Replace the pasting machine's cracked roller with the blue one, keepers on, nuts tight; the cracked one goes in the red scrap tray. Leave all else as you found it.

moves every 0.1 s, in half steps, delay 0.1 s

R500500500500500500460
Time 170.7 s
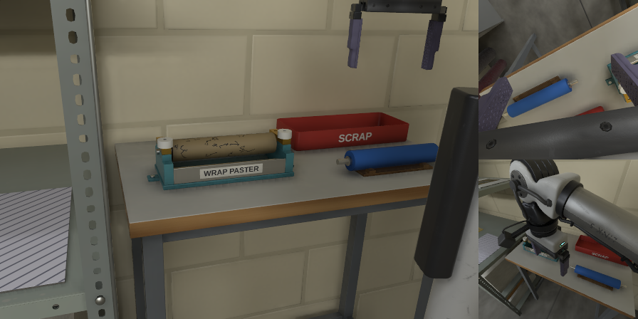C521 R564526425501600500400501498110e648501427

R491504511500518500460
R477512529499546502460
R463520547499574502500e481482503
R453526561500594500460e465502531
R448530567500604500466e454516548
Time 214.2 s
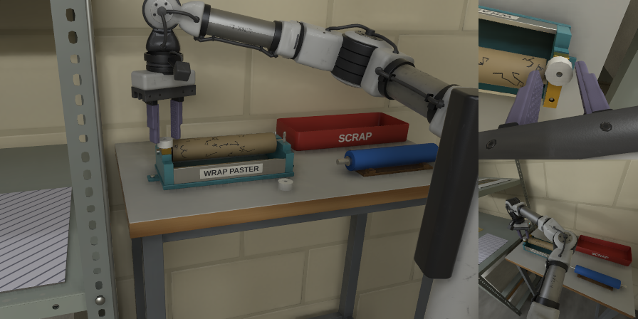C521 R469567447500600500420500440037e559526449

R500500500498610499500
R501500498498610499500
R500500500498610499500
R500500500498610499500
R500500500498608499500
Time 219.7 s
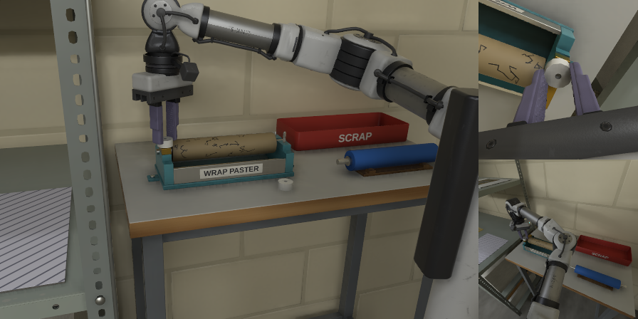C521 R469567447501600499448500415026e558528449

hold
R501498503502494501500
hold
hold
R501498503502500501511
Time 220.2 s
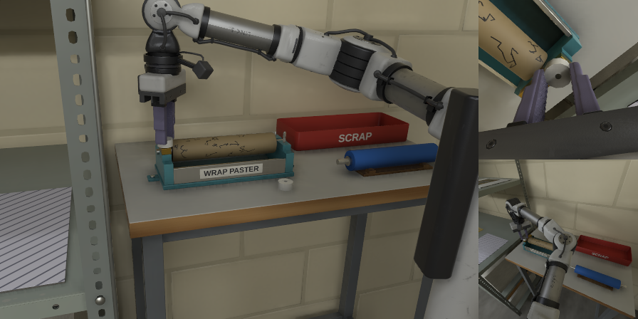C521 R469567447500600499476499403026e558529449

hold
hold
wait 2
R500498500
R500498500500508500500
R500498500500544500500
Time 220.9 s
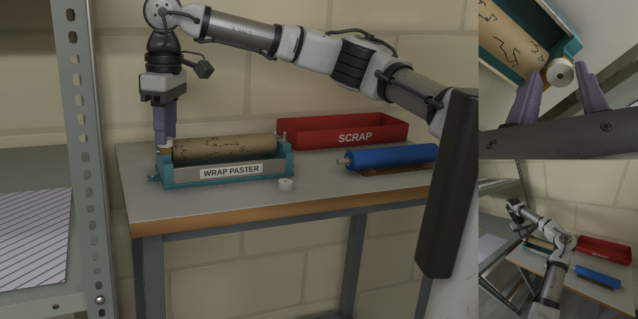C521 R469567448500600500476500403037e558528449

R500498500498584499500
R500498500498604499500
R500498500498610499500
R501500498498610499500
R501500498498610499500e500498500
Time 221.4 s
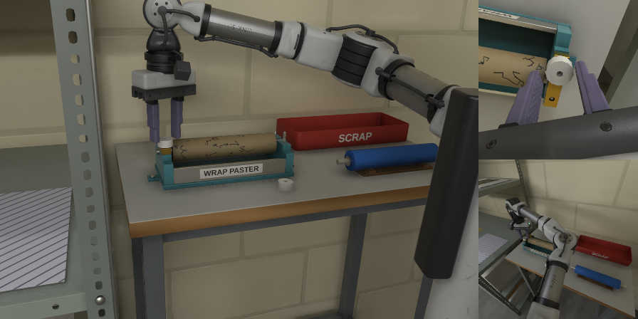C521 R469566447500600500414500449037e559526449

R500500500498610499500
R500500500498610499500
R500500500498610499500
R500500500498608499500
R500500500498608499500
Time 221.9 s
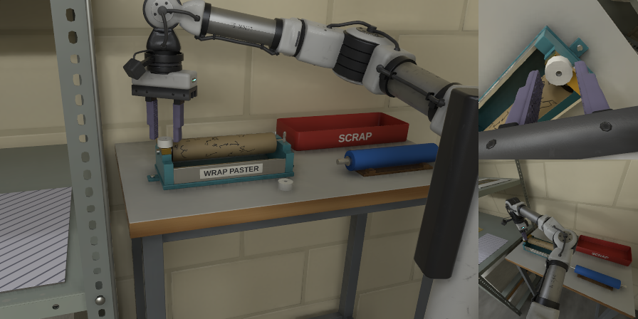C521 R469566447500600500410500543037e559524449

R500500500498610499500
R500500500498610499500
R500500500498610499500
R500502500498610499500
R500500500498610499500
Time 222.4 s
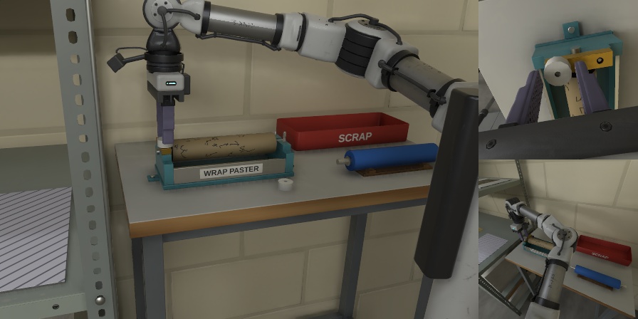C521 R469566447500600500476500597037e560521448

R500500500498610499500
R500500500499610497500
R500502500499608497500
R500502500498608499500
R501502498498610499500
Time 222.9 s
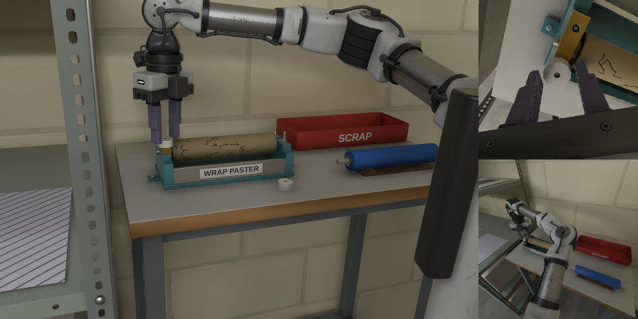C521 R469566447500600500574500567037e560517447

R500502500498610499500
R498502499498610499500e499492497
R500502500499602497500
R500500500501566498500
R500498500500526500500
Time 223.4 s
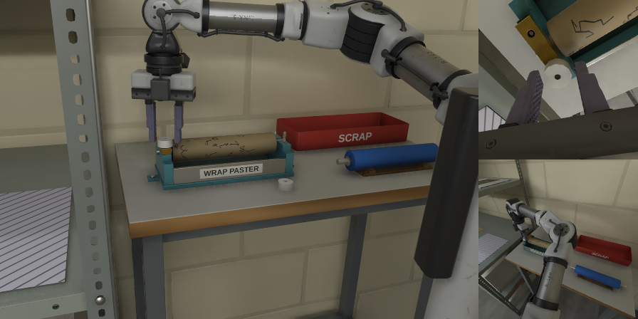C521 R469567447500600500598500480037e560514446

hold
R500500500500500500463
R500502500
hold
hold
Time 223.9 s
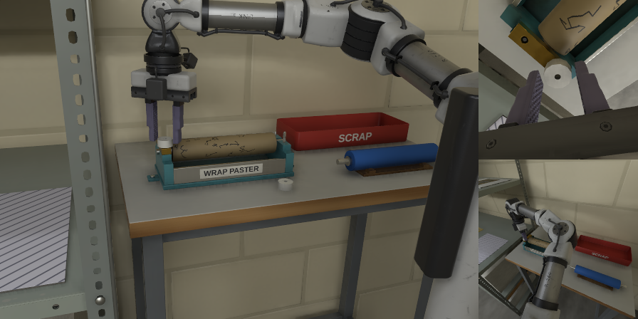C521 R469567447500600500597500475037e560513446

hold
hold
R502500501500492500500
R502498501500456500500
R502498501500416500500
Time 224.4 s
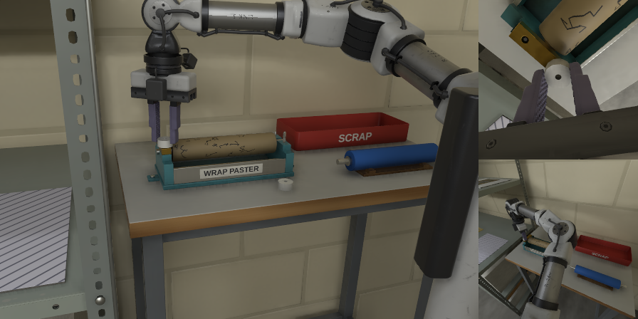C521 R469567447500600500598500480026e560514446

R502498501502396501500
R502498501502390501500
R502498501501390503500
R502498501501390503500
R502498501501390503500
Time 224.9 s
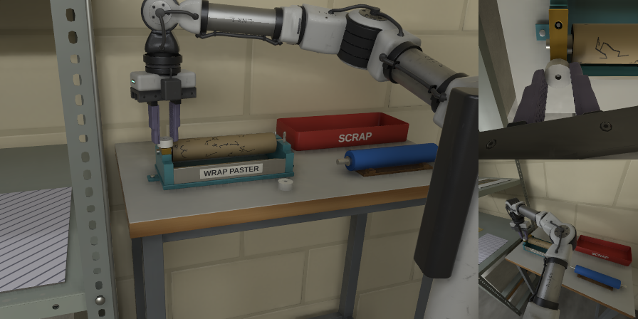C521 R469567447500600500581500559026e560518447

R502498501501388503500
R502498501502388501500
R502498501502388501500
R502496501502390501500
R502496501503390503500
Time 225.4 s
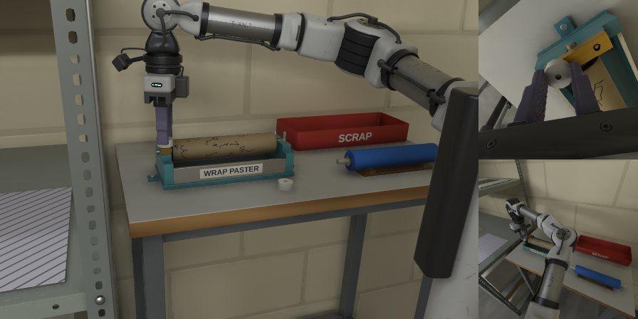C521 R469567447500600499486501599026e559522448

R502496501503390503500
R502496501504390502500
R501496503504388502500
R501496503504388502500
R501496503503390503500
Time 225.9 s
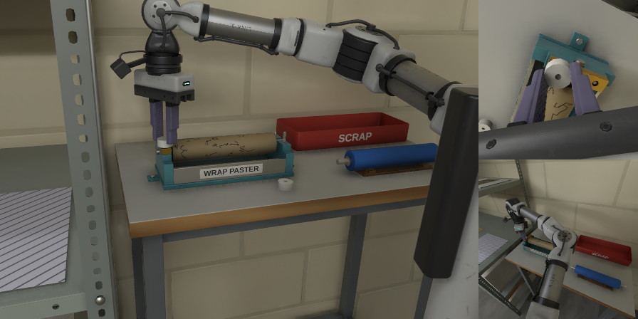C521 R469567447501600499414501552026e559525449

R501496503503390503500
R501496503503390503500
R501496503503390503500
R501496503503390503500
R501496503501390503500
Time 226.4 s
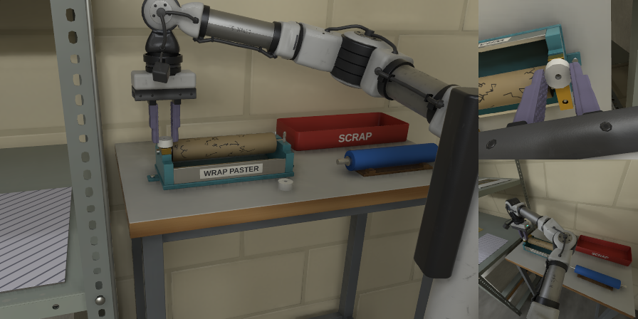C521 R469567447500600500414500449026e558527449

R501496503502390501500
R501496503504396502500
R501496503501434503500
R501496503502474501500
hold
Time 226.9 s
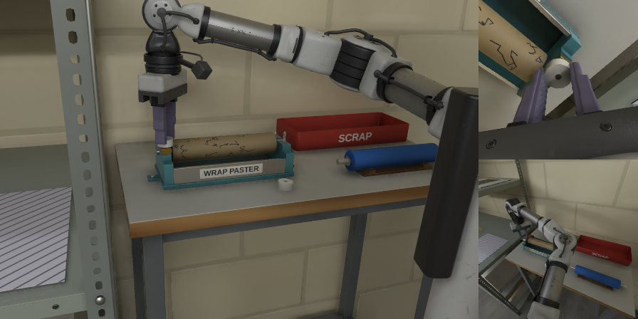C521 R469567447500600500473500404026e558529449

hold
R501496503502500501511
hold
hold
hold
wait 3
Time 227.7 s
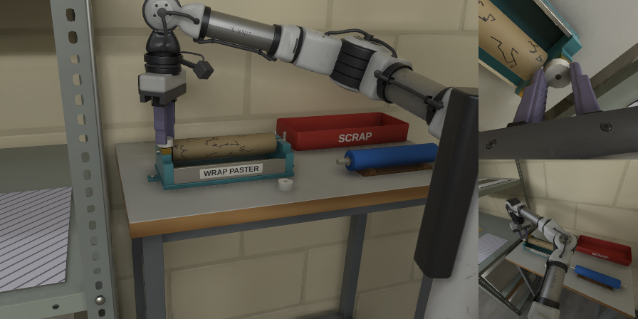C521 R469567447500600500476500403026e558529449

hold
R500500500500508500500
R500500500498544499500
R500498500498584499500
R500498500498604499500
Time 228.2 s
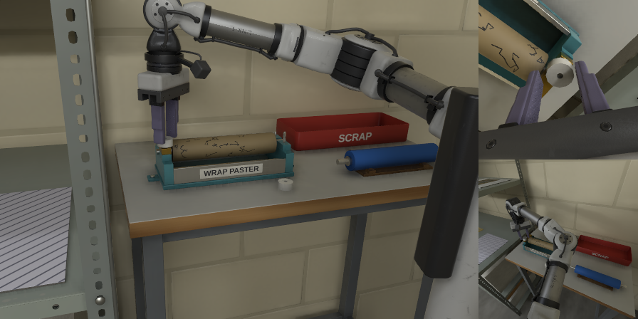C521 R469566448500600500457500410037e558528449

R500498500498608499500
R500498500498610499500
R500500500498610499500e498496499
R500500500498610499500
R500500500498610499500
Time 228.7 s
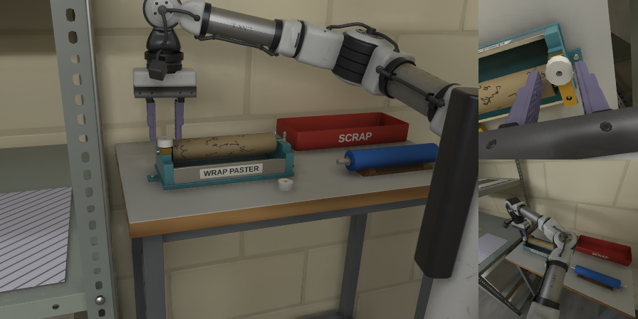C521 R469566447500600500400500495037e559526449

R500500500498610499500
R501500498498610499500
R501500498498610499500
R500500500499610497500
R500500500498608499500
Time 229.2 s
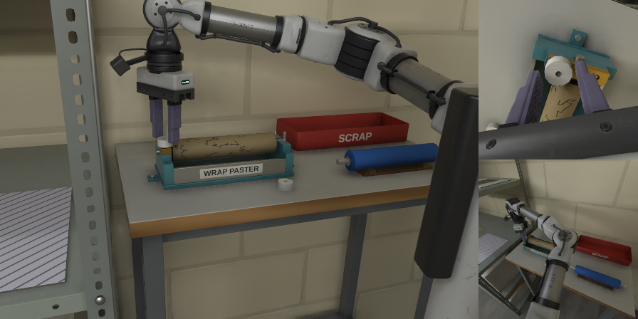C521 R469566447500600500433500574037e559523449

R498500499498608499500
R500500500498610499500
R500500500498610499500
R500500500498610499500
R500500500498610499500e501492498
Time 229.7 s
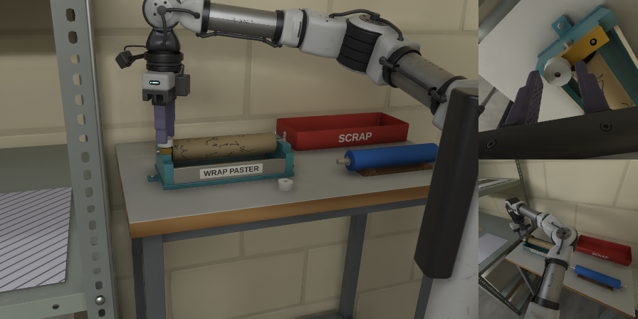C521 R469566447500600500534500594037e560519447

R500500500499610497500
R500504500499610497500
R500504500498610499500
R501502498498608499500
R502500501499608497500
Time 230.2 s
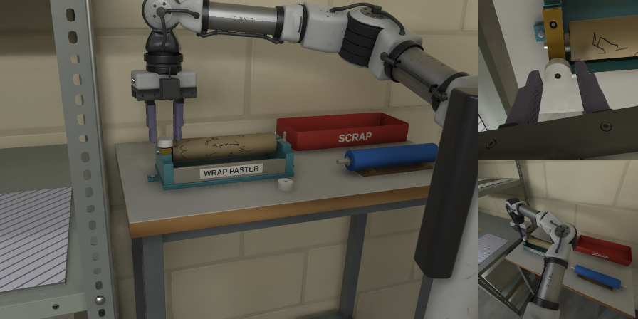C521 R469567447500600500597500524037e560516447

R500500500499602497500
R500502500500568500500
hold
R500500500
R499500502500500500463
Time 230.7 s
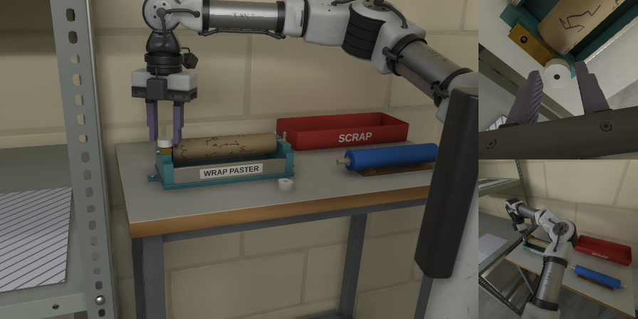C521 R469567447500600500597500475037e561513446

hold
R500500500
hold
hold
hold
R503500499500492500500
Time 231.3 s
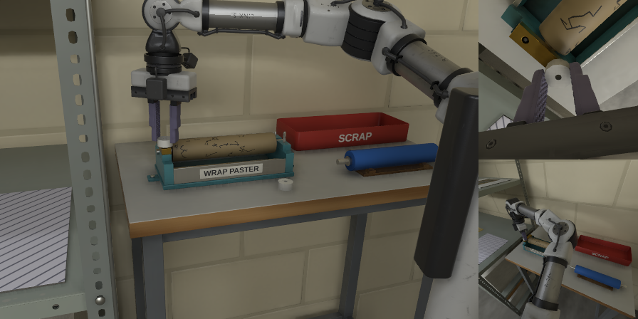C521 R469567448499600500597501475026e561513446

R503500499500456500500
R503498499500418500500
R501498498502396501500
R503498499502390501500
R503498499502390501500
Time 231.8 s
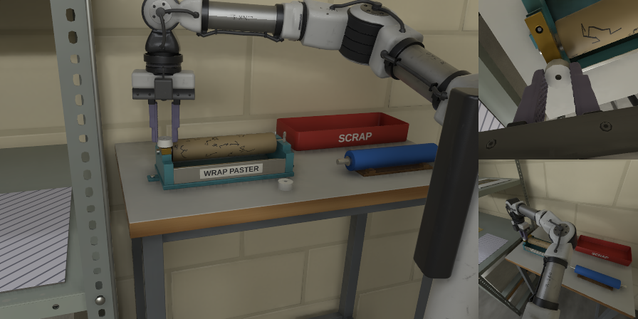C521 R469567447500600500595500532026e560516447

R503496499502390501500
R503496499501390503500
R503496499501390503500
R502496501502390501500
R504496502502390501500
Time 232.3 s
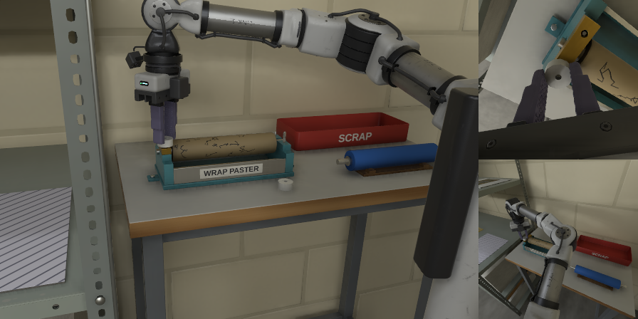C521 R469567447500600500537500593026e560520448

R504496502502392501500
R504494502502392501500
R504494502502390501500
R504494502504390502500
R503494503503390503500
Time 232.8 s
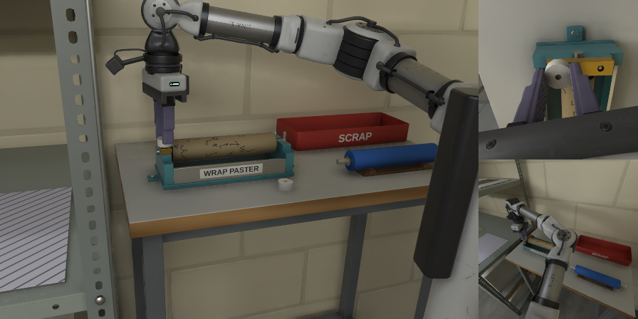C521 R469567447501600499436501577026e559524448

R503494503503390503500
R503494503504392502500
R503492503504392502500
R501492503504390502500
R501492503503390503500
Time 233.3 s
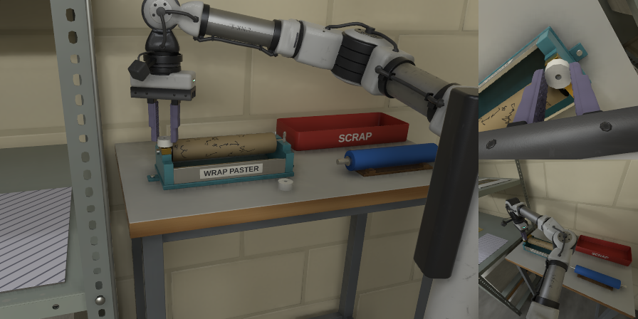C521 R469567447501600499400501492026e558526449

R501492503503390503500
R500492504503392503500
R500492504503392503500
R501492503503398503500
R501498503502434501500
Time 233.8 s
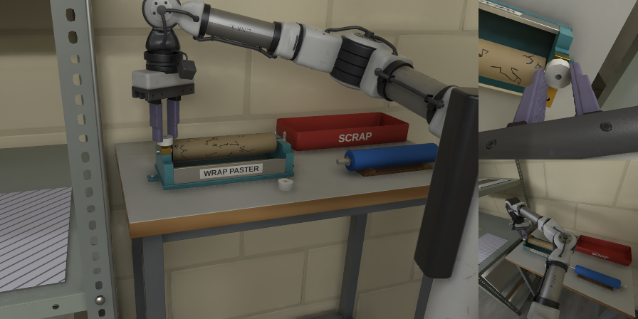C521 R469566447500600500442500419026e558527449

R499500502500474500500
hold
R499500502502500501500
hold
hold
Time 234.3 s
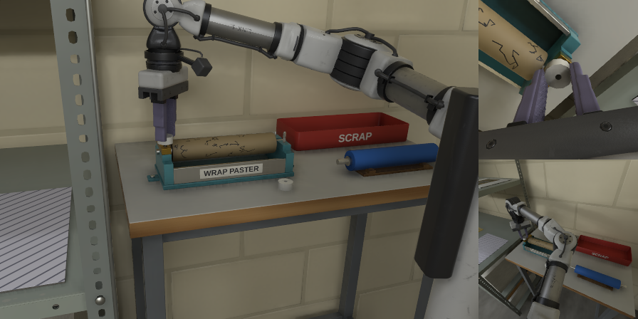C521 R469566447500600499469499405026e558528449

R499486502
R501472498500506500500
R503462482500532500500e499470493
R505466461499562497500e505454489
R508478445499588497500
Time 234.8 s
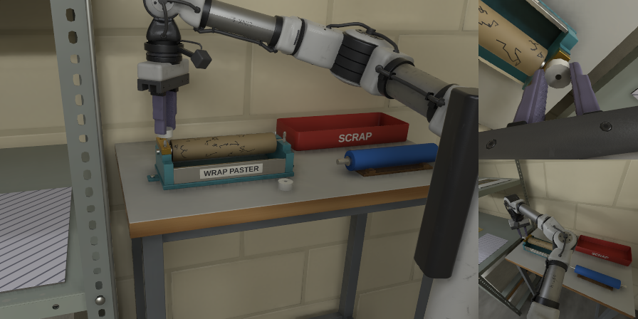C521 R470561446500600500460500408026e558525448

R509492437498602499500
R510510433498610499500
R510526435496608498500
R505558450498582499500
R504586469498552499500
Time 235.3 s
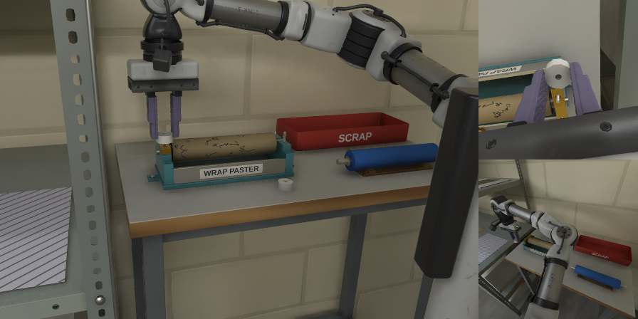C521 R472561430500600500404500472026e560518447

R502596486498526499500
R500586494
R501564498
R500546500
R500530500
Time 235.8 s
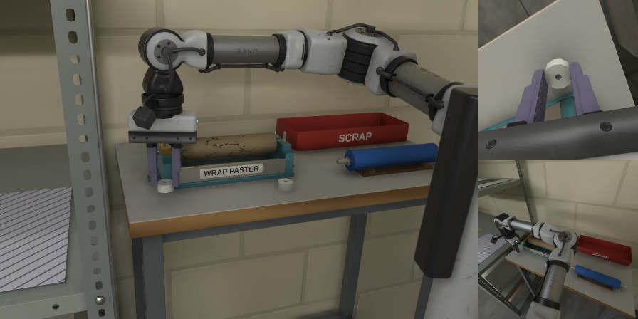C521 R472583426500600500400500496026e560527450

R500520500
hold
hold
R500500500
hold
R500500500500500500519
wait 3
